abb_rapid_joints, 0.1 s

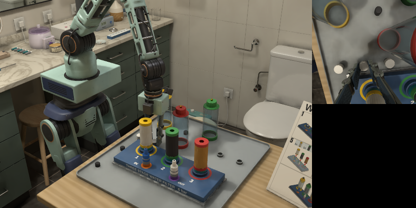R joints -7 34 -15 120 17 29 -120, 444 -40 39, 0 0 -100, 99 17 0, 25. Torso joints 435. Base. Camera 1167 -946 794, -55 70 -47, 79 61 -2
MoveAbsJ [-7.0,33.7,-14.8,119.6,17.3,28.7,-120.4], vmax, fine, tool0;
g_MoveTo 24.7;
Set_torso [434.8];
Set_base [0.0,0.0,0.0];

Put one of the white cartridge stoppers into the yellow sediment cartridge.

MoveAbsJ [-7.5,32.3,-15.4,119.7,16.6,30.0,-119.9], vmax, fine, tool0;
g_MoveTo 14.9;
Set_base [-0.1,0.0,0.0];
